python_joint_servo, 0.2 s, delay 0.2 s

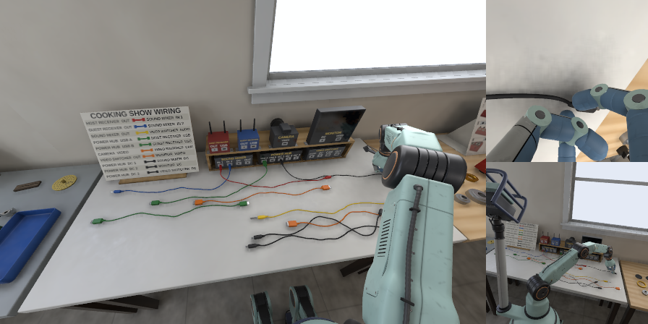R joints 41 53 50 -15 58 70, 469 -531 6, -7 -38 -92, -20 -90 39, 22, tips 0 27 99, 12 8 133, -13 7 133. Torso joints 164. Base. Head -8 45. Camera 61 199 596, 70 -10 -71, -14 -99 0
arm.servo_j([0.709, 0.931, 0.877, -0.268, 1.005, 1.228])
arm.gripper.move(0.022)
arm.move_thumb(0.000, 0.027, 0.099)
arm.move_index(0.012, 0.008, 0.133)
arm.move_middle(-0.013, 0.007, 0.133)
torso.move(0.164)
base.move(0.000, 0.000, 0.000)
head.move(-0.139, 0.786)

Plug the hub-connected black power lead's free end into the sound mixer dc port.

arm.servo_j([0.707, 0.947, 0.879, -0.271, 0.990, 1.235])
arm.move_thumb(0.000, 0.028, 0.101)
arm.move_index(0.013, 0.008, 0.133)
arm.move_middle(-0.013, 0.008, 0.132)
head.move(-0.139, 0.788)
